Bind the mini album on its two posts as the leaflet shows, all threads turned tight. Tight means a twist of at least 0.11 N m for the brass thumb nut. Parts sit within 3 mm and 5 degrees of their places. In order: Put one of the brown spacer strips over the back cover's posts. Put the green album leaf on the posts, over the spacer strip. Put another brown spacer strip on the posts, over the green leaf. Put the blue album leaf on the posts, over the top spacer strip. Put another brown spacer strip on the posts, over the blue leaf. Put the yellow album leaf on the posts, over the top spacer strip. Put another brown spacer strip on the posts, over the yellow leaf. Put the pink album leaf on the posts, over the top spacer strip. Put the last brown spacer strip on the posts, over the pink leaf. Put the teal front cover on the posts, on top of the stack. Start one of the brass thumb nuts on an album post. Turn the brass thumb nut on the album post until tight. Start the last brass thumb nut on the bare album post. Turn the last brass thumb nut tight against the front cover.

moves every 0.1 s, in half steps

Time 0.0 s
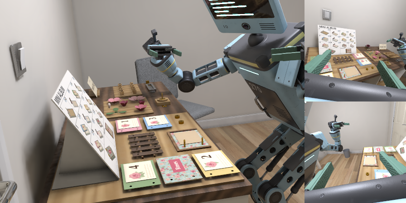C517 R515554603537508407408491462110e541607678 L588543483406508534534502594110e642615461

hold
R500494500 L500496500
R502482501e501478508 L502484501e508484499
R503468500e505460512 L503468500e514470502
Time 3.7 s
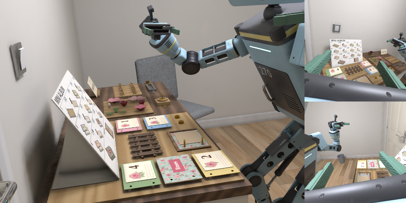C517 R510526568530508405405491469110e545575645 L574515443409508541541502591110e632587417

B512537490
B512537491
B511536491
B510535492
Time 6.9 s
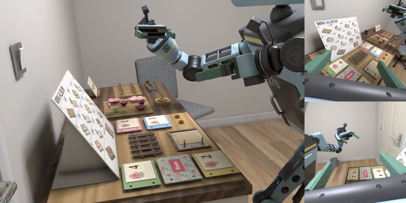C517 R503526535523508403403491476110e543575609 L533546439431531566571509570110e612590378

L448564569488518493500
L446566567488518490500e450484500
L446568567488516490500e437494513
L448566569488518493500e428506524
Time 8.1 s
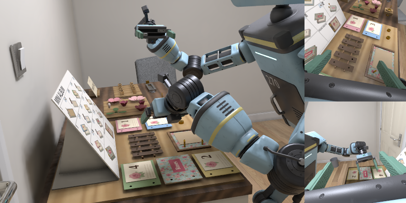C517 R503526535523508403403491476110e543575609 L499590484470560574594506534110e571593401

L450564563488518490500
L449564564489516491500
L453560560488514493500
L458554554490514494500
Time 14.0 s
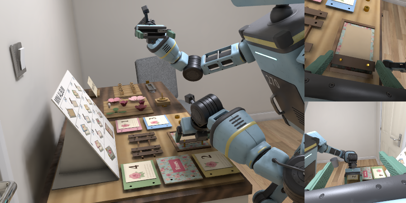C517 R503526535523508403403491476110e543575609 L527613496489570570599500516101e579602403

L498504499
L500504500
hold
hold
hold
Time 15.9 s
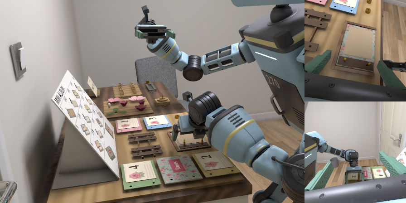C517 R504526535523508403403491476110e543574609 L525609493489570571599500516110e578600401

L436492426507500501482
L430500421510500501500e506490484
L430502421509500502500
L429502420509500502500
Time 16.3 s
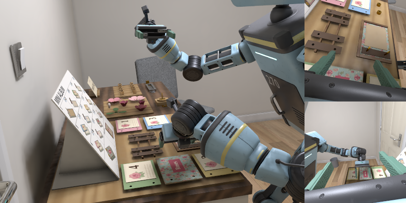C517 R503526535523508403403491476110e543575609 L510608476488565575599500516092e579596397

L429500420509500502500
L430502421507500501500
L430502421507500501500
L434502427507500501500
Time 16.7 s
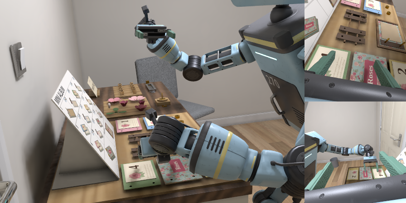C517 R504526535523508403403491476110e543575609 L494608458487560579599500516092e574592398

L441500433507500501500
L452500445506498502500
L465502461
L483502480
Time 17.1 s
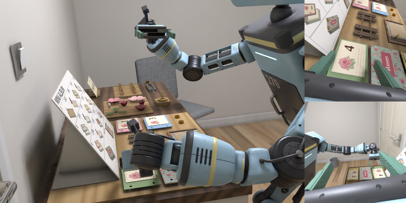C517 R503526535523508403403491476110e543575609 L484608446486556582599500516092e567588400

L494500495500500500500
hold
L500500500
L500504500
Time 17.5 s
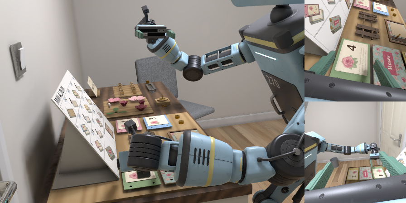C517 R503526535523508403403491476110e543575609 L483608446486556582599500516092e566587401

L500518500
L499530502503500500500
L497530503
L499522502
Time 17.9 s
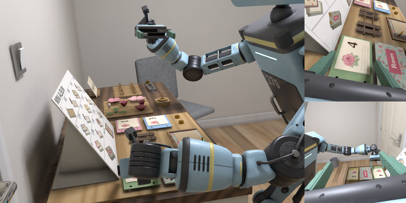C517 R503526535523508403403491476110e543575609 L482613446486555583599500516092e566589402

L500516500
L500510500
hold
hold
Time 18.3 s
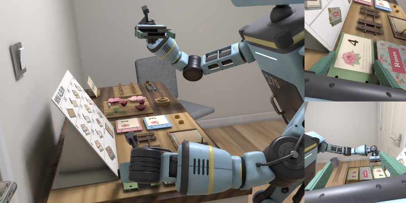C517 R503526535523508403403491476110e543575609 L482615446486555582599500516092e566589403

L501500498500500500492
hold
L500500500
L500500500500500500492
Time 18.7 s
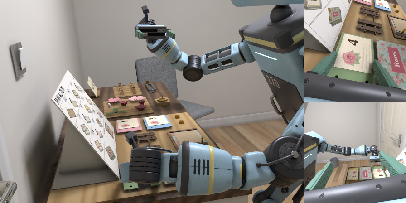C517 R503526535523508403403491476110e543575609 L483615446486555582599500516086e567589402

hold
hold
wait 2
L500488500
L500474503
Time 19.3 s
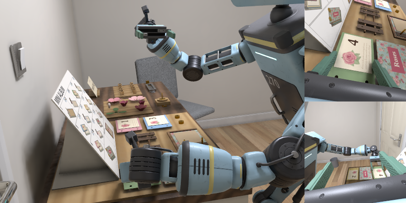C517 R503526535523508403403491476110e543575609 L483615446486555582599500516085e567589402

L512464517
L526464535
L542476559
L555490577
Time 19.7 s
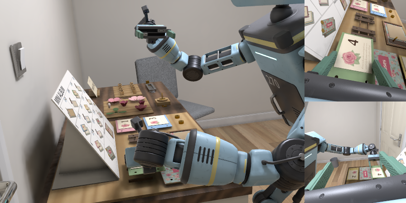C517 R503526535523508403403491476110e543575609 L488608453486555582599500516085e570590399

L563498587e538538498
L563498587
L563498587500500500500
L563500587
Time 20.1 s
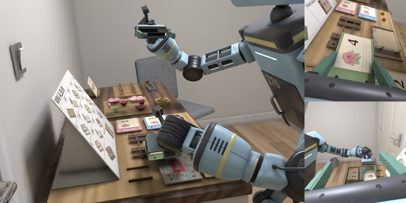C517 R503526535523508403403491476110e543575609 L502607472486556582599500517085e578597399

L563500587
L565498588
L562498585
L559500583
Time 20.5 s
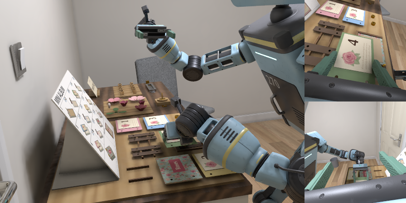C517 R503526535523508403403491476110e543575609 L516607491486556582599500517085e580602402

L554500573499502502500
L544500560
L528508539500500500500
L513516519
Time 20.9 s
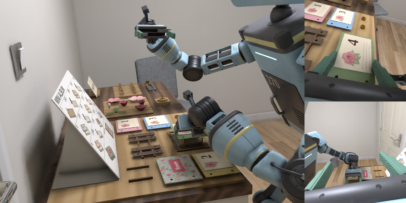C517 R504526535523508403403491476110e543575609 L525608504486556582599500516085e580606407

L506514505
hold
hold
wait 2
L500502500
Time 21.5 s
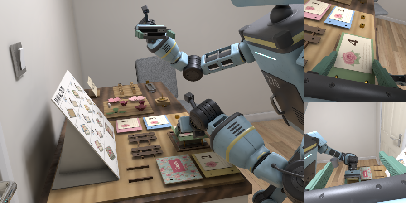C517 R503526535523508403403491476110e543575609 L526610505487556582599500516085e581607407

L500506500
L500510500
L500510500
L500510500
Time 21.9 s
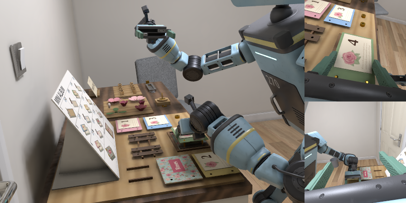C517 R503526535523508403403491476110e543575609 L526611505487556582599500516085e582607407

L500508500
L500506500
L500504500
hold
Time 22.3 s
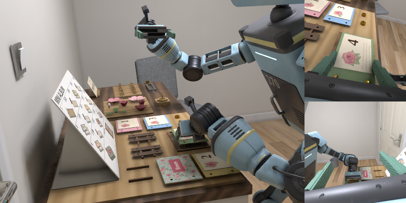C517 R503526535523508403403491476110e543575609 L526613505487556582599500516085e583608407

hold
hold
L500504500
L500508500
L500510500
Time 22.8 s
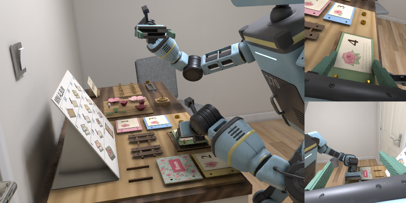C517 R503526535523508403403491476110e543575609 L526614505487556582599500516085e583608407

L500510500
L500510500
L500510500500500500510
L500506500500500500507
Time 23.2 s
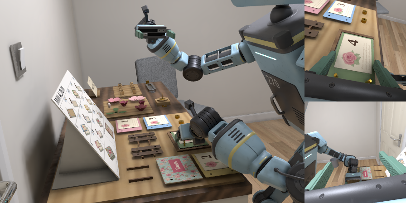C517 R503526535523508403403491476110e543575609 L526616505486556582599500516095e584608407

hold
hold
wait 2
L500488500
L497474500
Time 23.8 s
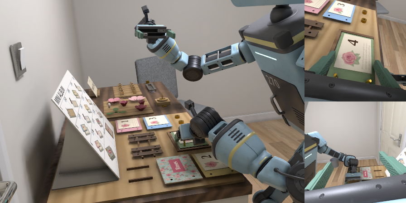C517 R503526535523508403403491476110e543575609 L526615505487556582599500516092e584608407

L482462503
L460458508497500500518
L429476516494500498500
L404494522493500499500
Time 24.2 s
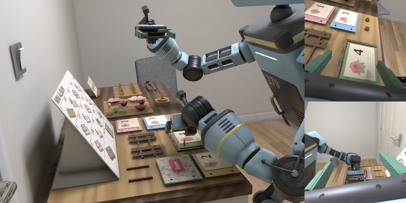C517 R504526535523508403403491476110e543575609 L517608507487557581599500516110e574604412

L393502523493500499500
L397502521493500499500
L402502520493500499500
L409504518493500499500
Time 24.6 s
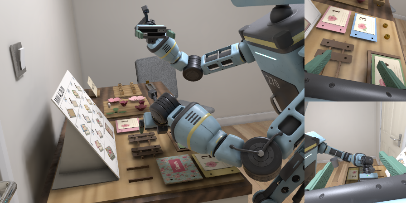C517 R503526535523508403403491476110e543575609 L495608512488562578599500516110e559597424

L428504515493500499500
L447502510
L471500504
L492500501499498502500
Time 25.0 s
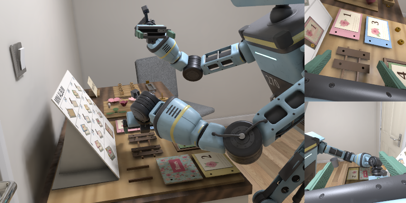C517 R503526535523508403403491476110e543575609 L483609514489564576599499515110e552590433

hold
hold
L498518499500498500500
L500534497
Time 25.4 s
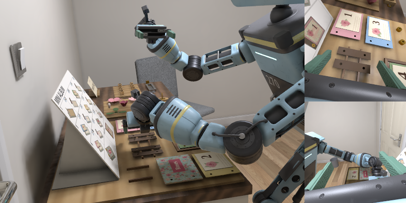C517 R504526535523508403403491476110e543575609 L482610514487564576599500516110e553591433

L501536498500498500500
L500526500
L500516500
L500508500
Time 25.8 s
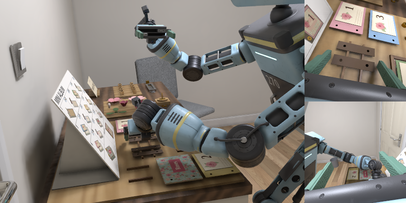C517 R503526535523508403403491476110e543575609 L482616514487564576598500517110e554593433

L500504500
hold
L500500500500500500492
hold
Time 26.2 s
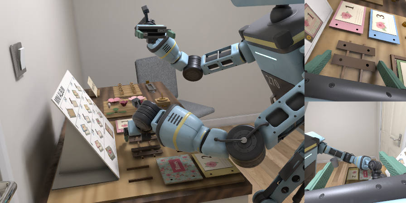C517 R503526535523508403403491476110e543575609 L482617514487564576598500517108e554593433

hold
L500500500500500500492
hold
hold
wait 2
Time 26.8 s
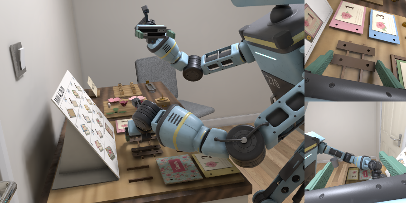C517 R503526535523508403403491476110e543575609 L482616514487564576598500517101e554593433

L500488500
L503474500e497496500
L512460495e499496492
L529458490
